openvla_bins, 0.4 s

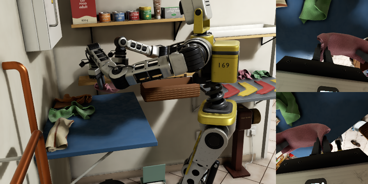R -107 -77 1607, -4 99 15, 49 -11 86, 9. L -188 -27 1471, 14 88 46, 47 -47 75, 11. Base. Camera 588, -5 -95 -31

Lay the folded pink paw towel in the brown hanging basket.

127 128 127 128 128 128 12 127 129 127 127 127 128 14 127 128 121
